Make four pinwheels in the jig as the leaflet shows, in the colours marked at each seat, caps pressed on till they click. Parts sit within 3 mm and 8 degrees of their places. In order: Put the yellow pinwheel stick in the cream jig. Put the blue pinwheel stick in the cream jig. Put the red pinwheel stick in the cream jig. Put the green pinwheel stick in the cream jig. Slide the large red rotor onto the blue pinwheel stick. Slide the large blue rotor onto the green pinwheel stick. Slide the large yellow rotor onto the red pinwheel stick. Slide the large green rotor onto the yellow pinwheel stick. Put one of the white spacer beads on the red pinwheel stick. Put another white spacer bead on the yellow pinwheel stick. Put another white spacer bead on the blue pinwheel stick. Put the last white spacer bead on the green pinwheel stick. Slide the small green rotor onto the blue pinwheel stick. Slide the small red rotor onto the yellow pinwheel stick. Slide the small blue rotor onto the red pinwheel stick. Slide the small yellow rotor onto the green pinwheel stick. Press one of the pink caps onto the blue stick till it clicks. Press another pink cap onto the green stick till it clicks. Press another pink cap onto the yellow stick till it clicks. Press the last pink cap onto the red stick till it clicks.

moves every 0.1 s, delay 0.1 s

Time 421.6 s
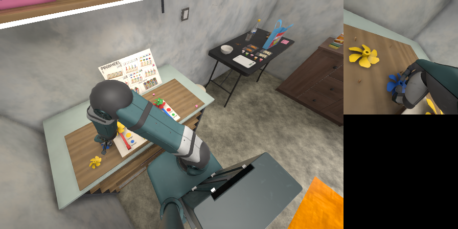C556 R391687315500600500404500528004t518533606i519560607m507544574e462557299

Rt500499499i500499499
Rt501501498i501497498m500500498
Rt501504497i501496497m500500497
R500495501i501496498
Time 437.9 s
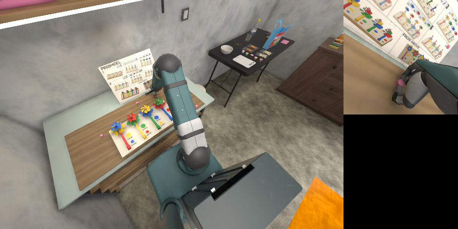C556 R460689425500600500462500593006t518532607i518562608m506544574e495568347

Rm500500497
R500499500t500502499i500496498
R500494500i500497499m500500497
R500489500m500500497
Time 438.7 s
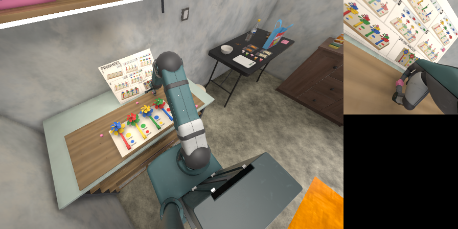C556 R460683425500600500462500593005t518532606i518561608m506544568e496565345

hold
hold
R502495495
R505487488
R510476478
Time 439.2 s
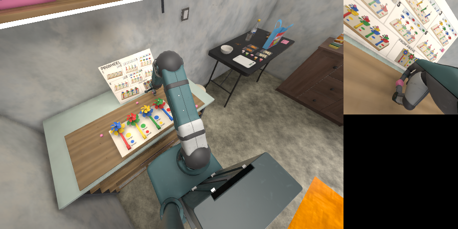C556 R460682424500600500462500593005t518532606i518561608m506544566e496564344

R514467469
R517466460
R519470456499501500500
R520478454
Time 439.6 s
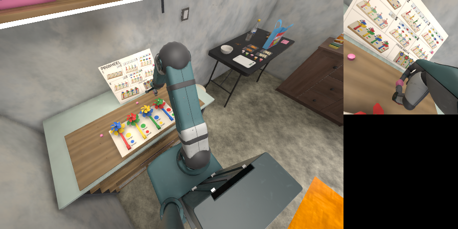C556 R465670412500600501462499593005t518532606i518561608m506544566e501551333

R520486454
R516495464
R511499477
R505501489
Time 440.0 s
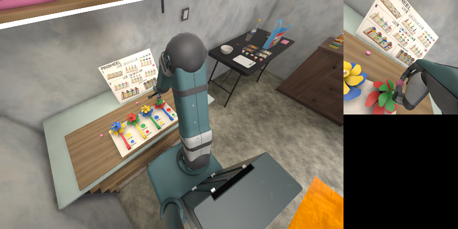C556 R473664394500600501463499593005t518532606i518561608m506544566e506541319

hold
hold
hold
hold
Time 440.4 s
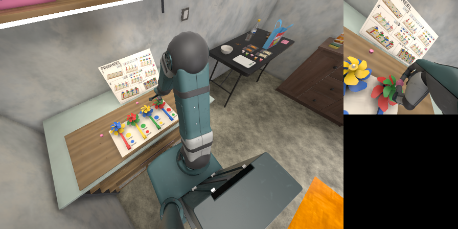C556 R474664391500600500463500593005t518532606i518561608m506544566e507540317

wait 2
R500502500t500504499i501495498
R501504500t501507497i502492496m500501499
R501507500i502491496m500501498
R501508500t501508497
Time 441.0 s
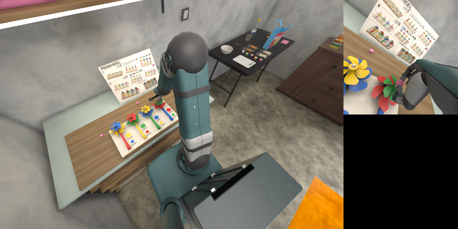C556 R474665391500600500463500593005t518532606i518560608m506544566e507541318

R500508500m500500498
R500506500
R500506500
R500507500
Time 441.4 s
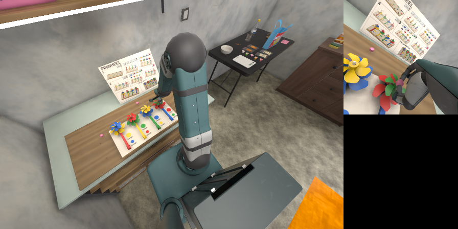C556 R474667392500600500463500593005t518533606i519560607m506545564e506542320

hold
hold
hold
R500503500t500504499i500496499
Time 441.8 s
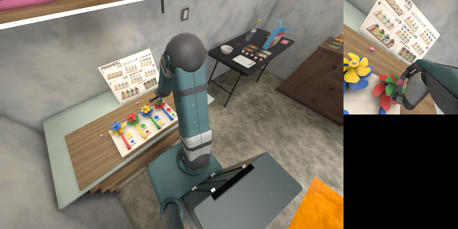C556 R474667392500600500463500593004t518533606i519560607m506545563e506542321

R500500500t501500500i500499500
R500500500t500498500i500502500
Rt500496500i500504500
Rt500496500
